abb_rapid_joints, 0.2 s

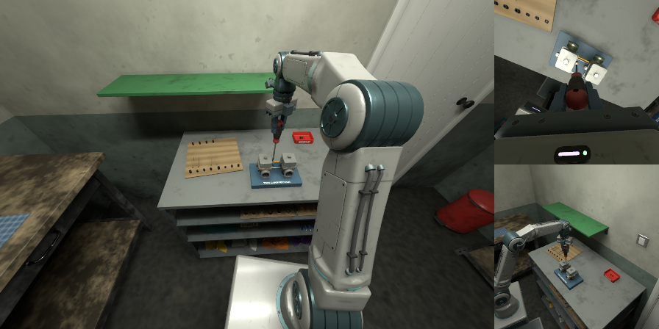R joints -5 23 11 78 -4 81 155, 575 114 298, -1 0 -100, 66 -76 -1, 31. Torso joints 510. Camera 4 161 672, 69 9 -72, 13 -99 0
MoveAbsJ [-4.7,22.6,11.2,78.0,-4.4,80.6,154.8], vmax, fine, tool0;
g_MoveTo 30.9;
Set_torso [509.6];

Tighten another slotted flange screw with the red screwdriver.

MoveAbsJ [-0.9,22.9,16.9,77.9,-7.0,80.9,129.4], vmax, fine, tool0;
g_MoveTo 22.7;
